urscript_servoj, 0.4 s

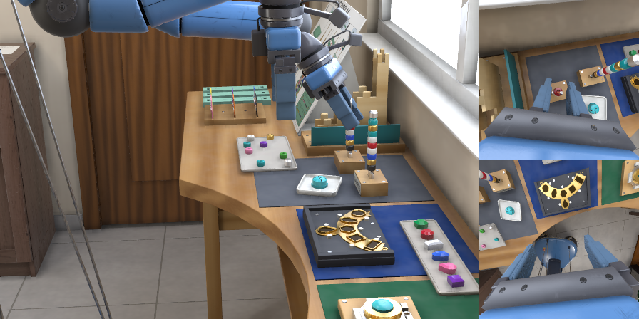R joints -24 30 76 0 -105 -172, 566 -2 227, 1 1 -100, 28 -96 0, 94. L joints 14 16 69 13 -53 156, 638 317 106, 55 -5 -83, -8 -100 0, 30. Torso joints 830. Base. Camera 804 -1115 553, -25 90 -35, 97 26 -3
servoj([-0.4131, 0.5188, 1.3348, 0.0024, -1.8362, -3.0101]) # right
rq_move(0) # right
servoj([0.2520, 0.2782, 1.2059, 0.2319, -0.9332, 2.7204]) # left
rq_move(173) # left
set_torso([0.830])
set_base([0.000, 0.000, 0.0000])

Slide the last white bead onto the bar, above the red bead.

servoj([-0.4139, 0.5162, 1.3411, 0.0021, -1.8389, -3.0095]) # right
servoj([0.2731, 0.1971, 1.3375, 0.2372, -0.9864, 2.7093]) # left
set_base([0.000, 0.000, -0.0001])
